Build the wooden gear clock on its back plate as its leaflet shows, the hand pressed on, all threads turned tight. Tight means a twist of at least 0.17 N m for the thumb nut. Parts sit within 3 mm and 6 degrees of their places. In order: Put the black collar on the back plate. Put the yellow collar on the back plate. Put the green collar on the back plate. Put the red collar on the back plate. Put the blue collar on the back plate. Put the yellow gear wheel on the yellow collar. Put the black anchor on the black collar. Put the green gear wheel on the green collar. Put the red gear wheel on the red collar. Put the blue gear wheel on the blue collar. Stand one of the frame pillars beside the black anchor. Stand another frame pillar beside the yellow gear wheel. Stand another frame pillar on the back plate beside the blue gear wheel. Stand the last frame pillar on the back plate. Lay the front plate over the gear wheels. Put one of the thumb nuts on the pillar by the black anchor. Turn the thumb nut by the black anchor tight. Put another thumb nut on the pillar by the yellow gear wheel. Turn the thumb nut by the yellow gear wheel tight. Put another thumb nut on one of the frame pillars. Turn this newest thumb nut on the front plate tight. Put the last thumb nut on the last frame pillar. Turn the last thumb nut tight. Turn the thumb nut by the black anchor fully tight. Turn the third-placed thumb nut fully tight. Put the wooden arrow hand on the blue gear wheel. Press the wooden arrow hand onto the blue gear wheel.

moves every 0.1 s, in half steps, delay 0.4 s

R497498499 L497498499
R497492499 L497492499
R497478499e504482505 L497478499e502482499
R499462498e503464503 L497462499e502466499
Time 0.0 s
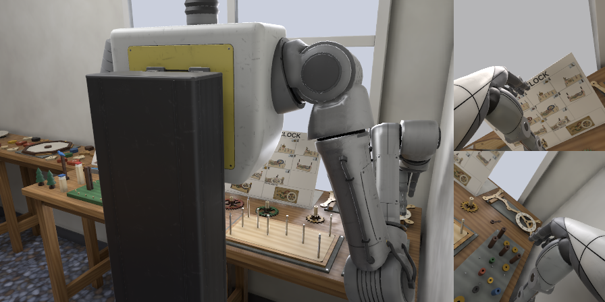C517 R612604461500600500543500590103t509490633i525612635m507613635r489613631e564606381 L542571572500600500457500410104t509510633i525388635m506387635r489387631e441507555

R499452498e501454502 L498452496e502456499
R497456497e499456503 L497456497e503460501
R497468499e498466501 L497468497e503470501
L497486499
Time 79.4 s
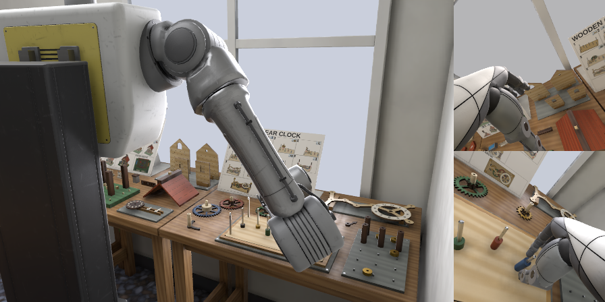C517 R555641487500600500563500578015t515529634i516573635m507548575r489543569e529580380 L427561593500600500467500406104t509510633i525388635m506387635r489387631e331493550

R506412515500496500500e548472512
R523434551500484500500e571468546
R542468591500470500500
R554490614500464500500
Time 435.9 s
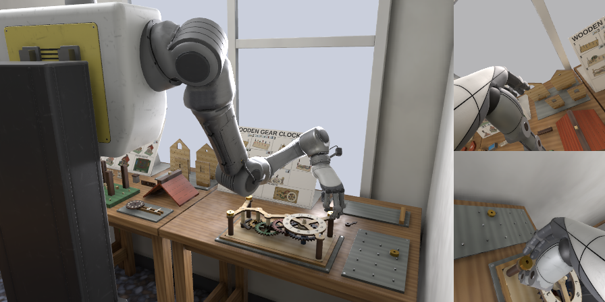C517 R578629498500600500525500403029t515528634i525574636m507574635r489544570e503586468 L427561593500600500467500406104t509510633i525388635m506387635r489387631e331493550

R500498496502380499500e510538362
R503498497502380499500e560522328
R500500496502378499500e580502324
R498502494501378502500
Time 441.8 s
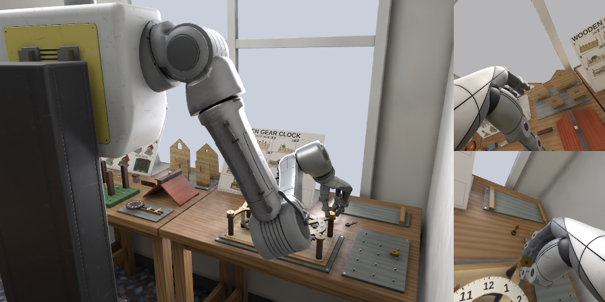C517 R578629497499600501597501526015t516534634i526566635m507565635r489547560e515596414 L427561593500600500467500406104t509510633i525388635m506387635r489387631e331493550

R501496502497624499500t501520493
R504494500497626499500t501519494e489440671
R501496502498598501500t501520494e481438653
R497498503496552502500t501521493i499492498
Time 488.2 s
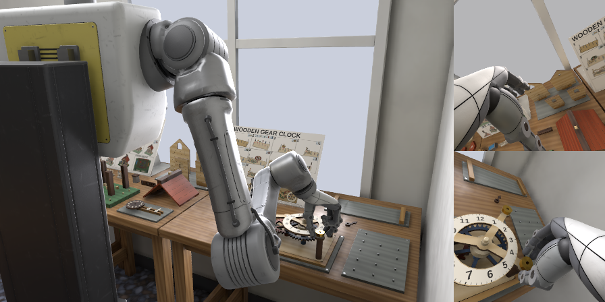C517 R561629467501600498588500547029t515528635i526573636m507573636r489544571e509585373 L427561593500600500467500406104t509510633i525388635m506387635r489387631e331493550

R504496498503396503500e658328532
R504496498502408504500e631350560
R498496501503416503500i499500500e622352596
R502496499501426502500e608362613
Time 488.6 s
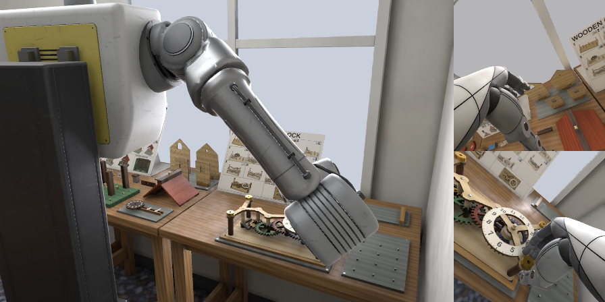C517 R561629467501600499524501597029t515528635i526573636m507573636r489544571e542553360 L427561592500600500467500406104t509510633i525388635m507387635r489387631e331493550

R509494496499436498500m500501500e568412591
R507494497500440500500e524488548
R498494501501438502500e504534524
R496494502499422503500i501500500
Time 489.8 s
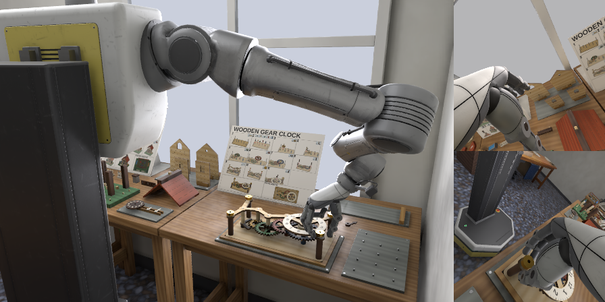C517 R562629467500600501400500492029t515528635i526573636m507573635r489544571e571536399 L427561593500600500467500406104t509510633i525388635m506387635r489387631e331493550

R499496503497462499500
hold
hold
Rt500502500i500498500m500499500
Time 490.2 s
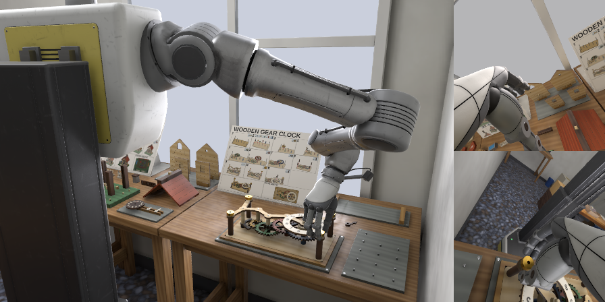C517 R562629467500600500435500424029t515528635i526573636m507573635r489544571e572539413 L427561593500600500467500406104t509510633i525388635m507387635r489387631e331493550

Rt501506500i500495500m500495500
Rt501506500i500494500
Rt501506500i500494500m500495500
Rt501505500m500499500
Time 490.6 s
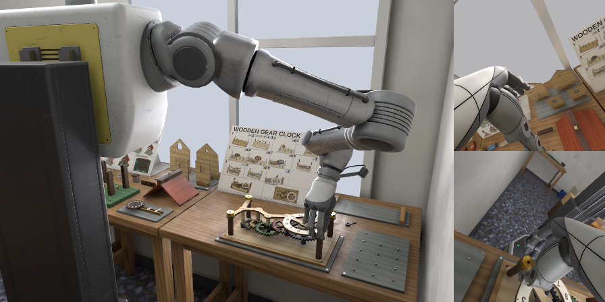C517 R562629467500600500436500423029t515528635i526573636m507573635r489544571e572539414 L427561593500600500467500406104t509510633i525388635m506387635r489387631e331493550

Rt500502499m500498499
Rt501509497i499494498m500495498r500500498
Rt502516494i498491496m499491496r500500497
R498498501500502500500t502520493i498489496m499490496r500500497
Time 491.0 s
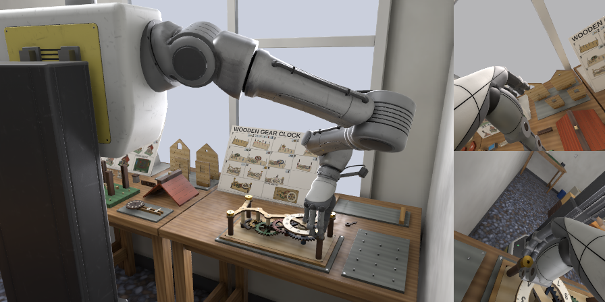C517 R562629468500600500436500423019t516534635i526568636m507569636r489544571e572539414 L427561593500600500467500406104t509510633i525388635m506387635r489387631e331493550

R497498499500538500500t502519493r500500497
R497496499502586499500t501519494r500500497
R498496496501616497500t501518494r500500497e501474441
R498496496502622499500t501518494r500500497
R498496496502624499500t501519494r500501497
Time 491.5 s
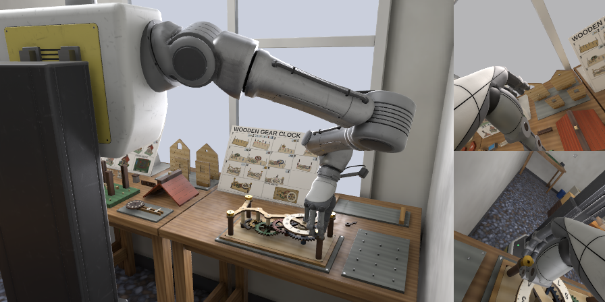C517 R562629468500600499429500429016t516536634i526567635m506568635r489544568e572539413 L427561593500600500467500406104t509510633i525388635m506387635r489387631e331493550

R497496499503624501500t501519494r500501497
R497498499502624499500t501518494r500501497e489450422
R499498498502624499500t501519494
R499496498502602499500t501518494i497489497r500501498e498438458
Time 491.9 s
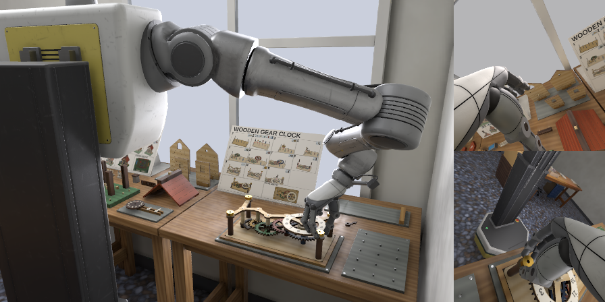C517 R562629467501600499401501515016t516536634i527567635m506568635r489544564e572533398 L427561592500600500467500406104t509510633i525388635m506387635r489387631e331493550

R500498500502576499500t501518494
R500498500502560499500t501518494r499502499e495476478
R496498502504554500500t501518494i498488496e469530441
R493498503504558500500t501518494e425604399
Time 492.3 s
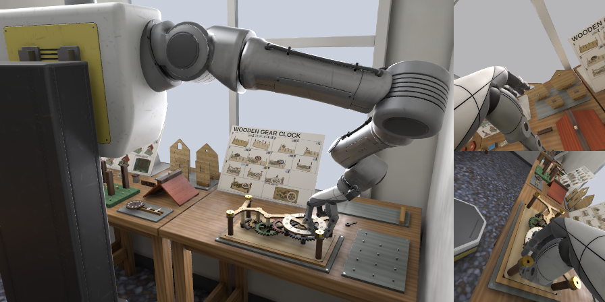C517 R561629467500600498440502580016t516536634i526568636m506568635r489545561e571521385 L427561592500600500467500406104t509510633i525388635m507387635r489387631e331493550

R496498500502576499500t501517494i498490497m500495498e384654382
R500498496501594497500t501521493e366662402
R499496498500606496500t501521493e352666436
R498498501500614496500t501520493i498489496m500494497
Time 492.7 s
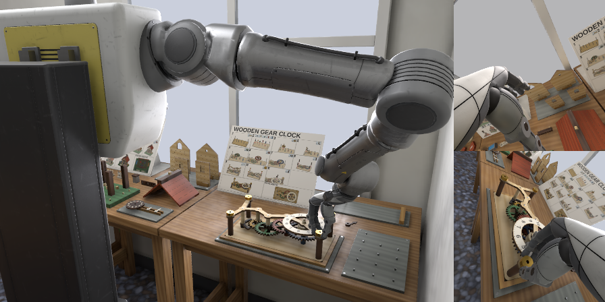C517 R561629467499600499471501596016t516533634i526566635m506565634r488547560e565526374 L427561593500600500467500406104t509510633i525388635m506387635r489387631e331493550

R499498503501622497500t500520493e321686523
R498496501499624498500t500520493
R498496501499624498500t500519493m500494498
R498498501499624498500t500520493
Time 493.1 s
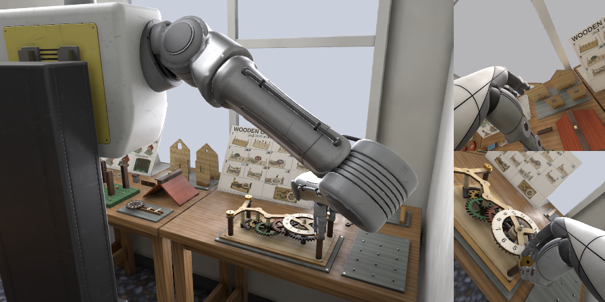C517 R561629467499600499540501592016t516535634i526567636m506567635r488547560e536559360 L427561592500600500467500406104t509510633i525388635m506387635r489387631e331493550

R498498501497626499500t500520493e401598658
R498498501496624500500t500521493m500495498e438570664
R499498503496624500500t500521493e461548668
R499496503497624499500t500520493
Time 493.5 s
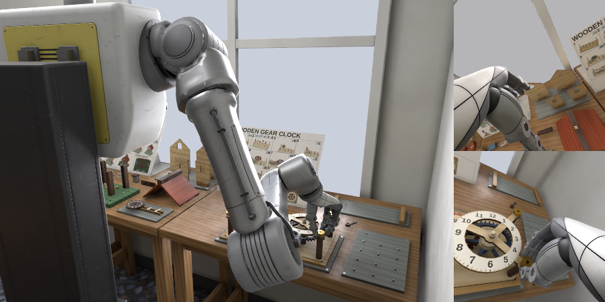C517 R561629467499600502598501518016t516534634i526567635m506566635r488547560e504589377 L427561593500600500467500406104t509510633i525388635m506387635r489387631e331493550

R503494501497626499500t500520493e460518694
R503494501498624501500t500520493i498490497e437496730
R496496502497588503500t500521493i499492497e446482687
R493500503497540503500t500523492i499494498
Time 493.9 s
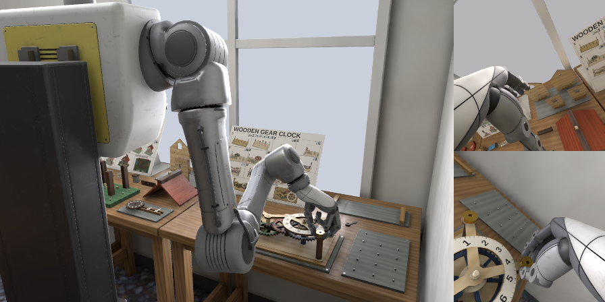C517 R561629467501600502577501436016t516534634i526566635m506566635r488547560e493600409 L427561593500600500467500406104t509510633i525388635m506387635r489387631e331493550

Rt500521493i498492497
Rt499519493i498491497
Rt499517495i498492498
Rt500508498i499496499m500497499
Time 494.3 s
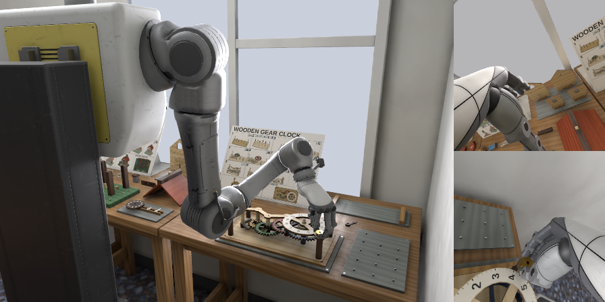C517 R561629468500600501536501407015t516535634i526566635m506567635r488547560e483599442 L427561593500600500467500406104t509510633i525388635m506387635r489387631e331493550

R500498500500500500500t500500499i500501500m500501500
Rt500499500
Rm500501500
Rt500499500i500501500
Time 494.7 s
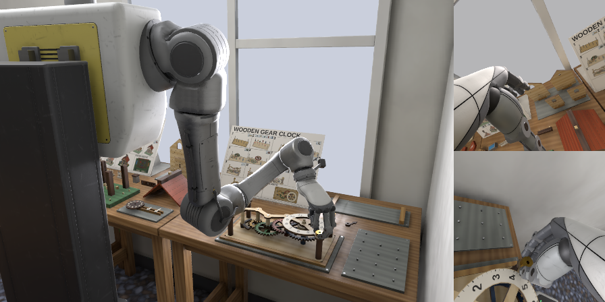C517 R561629468500600500536500407016t516535634i526567635m506568635r488547560e483599442 L427561593500600500467500406104t509510633i525388635m506387635r489387631e331493550

Rt500498500i500502500m500502500
Rt499496500i500504500m500504500
Ri500504500m500505500
Ri500502500m500503500r500499501
Ri500501500m501500500r500498505
R499498498500490500500t500499500m500499500r501497507
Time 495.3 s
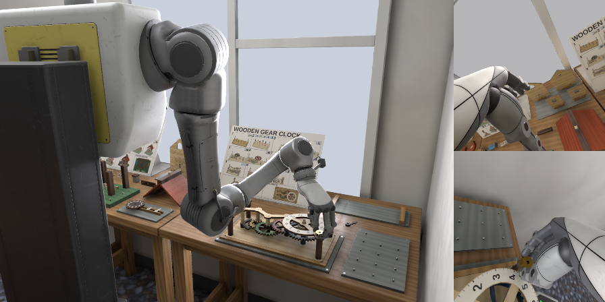C517 R561629468500600501536500407021t516532634i526569635m506570635r488547560e483599442 L427561593500600500467500406104t509510633i525388635m507387635r489387631e331493550

R499498498500474500500r501497507e508508458
R500498496500442500500t500499500i499501500r500499506e523516399
R500500494500408500500r500500504e523514358
R500500494501384502500
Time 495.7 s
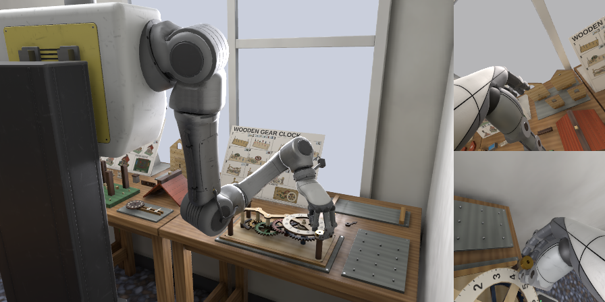C517 R561629468500600501536500407027t515529634i526572635m507574635r489545563e483599442 L426561593500600500467500406104t509510633i525388635m506387635r489387631e331493550

R500498496503378501500e538488326
R500498496502378499500r500500501e580464306
R498500496503378501500e597440310
R498502496502378504500
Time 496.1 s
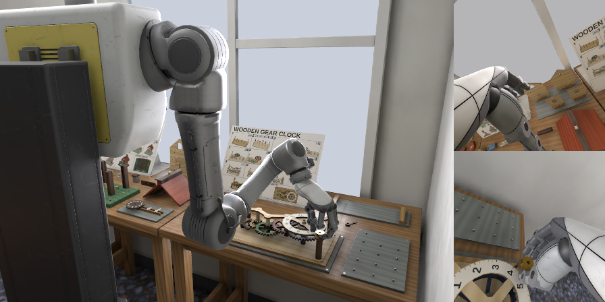C517 R561629468500600500575500434028t515528634i525573635m506573635r489544570e486601417 L427561593500600500467500406104t509510633i525388635m506387635r489387631e331493550

R498500496503378503500e603404353
R498498496503378501500
R498496496503378501500e648354397
R501496497503380503500
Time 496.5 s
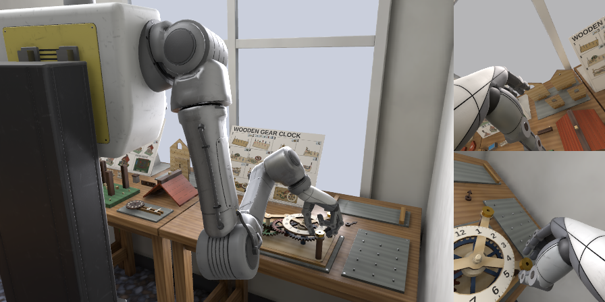C517 R561629467500600499597501523028t515528634i525573635m506573635r489544571e503591381 L427561593500600500467500406104t509510633i525388635m507387635r489387631e331493550

R501498497503384503500
R501498497503392503500e662326524
R502494499502404504500e636350556
R498494501502412504500e626352590
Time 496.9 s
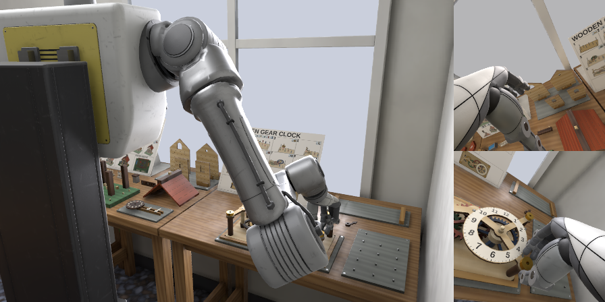C517 R561629467501600498555501583028t515528634i525573635m506573635r489544571e532564361 L427561593500600500467500406104t509510633i525388635m506387635r489387631e331493550

R502494499501420502500e612360612
R508494494500430500500e574404595
R506494498500436500500e531480559
R497494499501430502500
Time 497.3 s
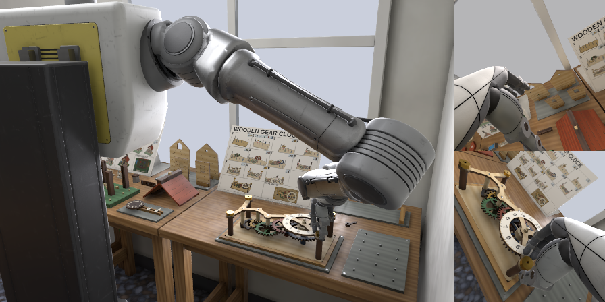C517 R561630467500600499485501599028t515528634i525573635m506573635r489544571e560533370 L427561593500600500467500406104t509510633i525388635m506387635r489387631e331493550

R496494500499410503500
R496494502499390503500
R498494505499380503500
R498496505498378501500
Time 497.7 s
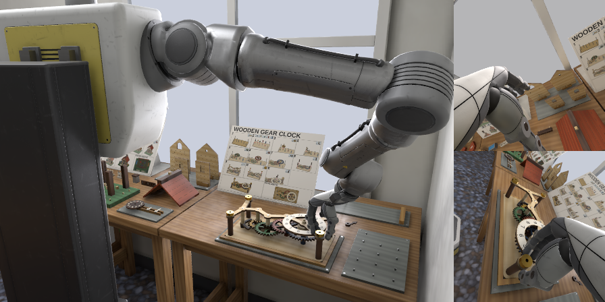C517 R562629467501600500440501580028t515528634i525573635m506573635r489544571e569523383 L427561593500600500467500406104t509510633i525388635m506387635r489387631e331493550

R500496504498378501500
R498496501497378499500
R498496501497380499500
R496496502497390499500
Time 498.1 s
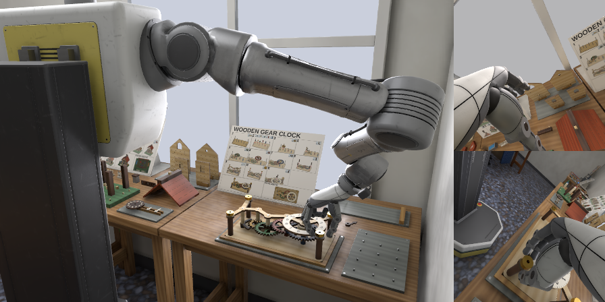C517 R562629467500600501401500517028t515528634i525573635m506573635r489544571e571534396 L427561593500600500467500406104t509510633i525388635m506387635r489387631e331493550

R498494501497430499500
R498496501499472498500
hold
R497498499
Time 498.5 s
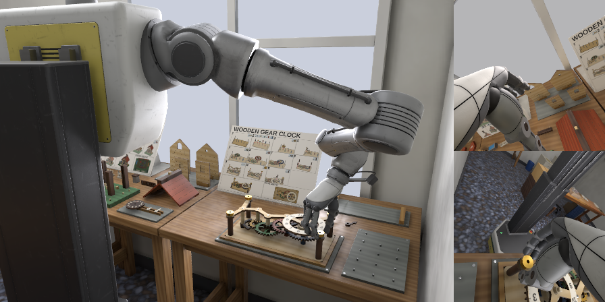C517 R562629467500600501422500438028t515528634i525573635m506573635r489544571e572540411 L427561593500600500467500406104t509510633i525388635m506387635r489387631e331493550

Rt500501500i500499500m500498500
Rt501504500i500496500m500495500
hold
Rt501504500i500496500m500495500
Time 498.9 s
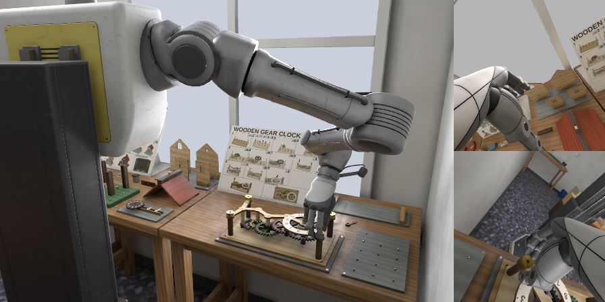C517 R562629468500600500437501423028t515528634i525573635m506573635r489544571e572540413 L427561593500600500467500406104t509510633i525388635m507387635r489387631e331493550

Rt500503500i500495500m501500500
Rt500503500i500501500m500501500
Rt500503501i500501500
Rt500503499i500497499m500496499
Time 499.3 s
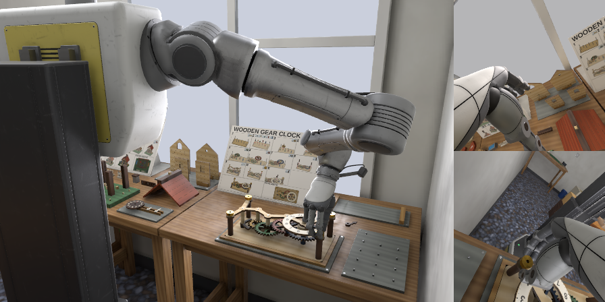C517 R561629468500600500437500423022t515532634i525570635m506570636r489544571e572540413 L427561593500600500467500406104t509510633i525388635m506387635r489387631e331493550

Rt501509497i499492498m500492497r500500497
Rt501515494i499489497m500489496
R499498498500510500500t501513496i499491498m500492497r500500497
R499498498500548500500t501511496i499493498r500500497
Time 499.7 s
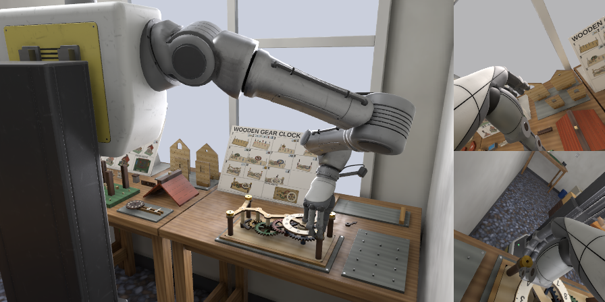C517 R562629468501600500437501423020t516534635i526571636m507571636r489544571e572540413 L427561593500600500467500406104t509510633i525388635m506387635r489387631e331493550

R499498498500588500500t500511497r500500497e502486462
R499498498500610500500t501512496r500500497
R499498498501616502500t501515496i498492498m499492497r500501497
R499498498501616502500t501517495m499491497r500501497
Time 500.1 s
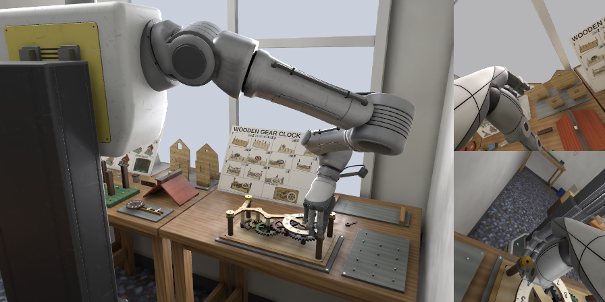C517 R561629468501600500427500431017t516535634i526568635m507568635r489544568e572540411 L427561593500600500467500406104t509510633i525388635m506387635r489387631e331493550

R498498496503616501500t501518494i498491497r500501497
R497498497502616499500t501518494r500501497e489456422
R497498499502612499500t501518494
R499498498502596499500t501518494r500501498
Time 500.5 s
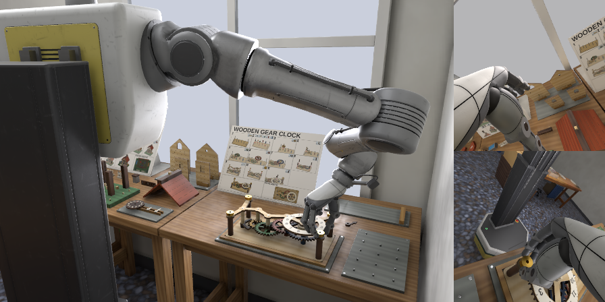C517 R562629467500600499400500503016t516535634i525568635m507568635r489545564e571535398 L427561592500600500467500406104t509510633i525388635m506387635r489387631e331493550

R499498498502582499500t501518494r500501499
R499500498502574499500t501518494e490476465
R494498500502568499500t501517494e463530437
R494498500504566498500t501517494e427590409
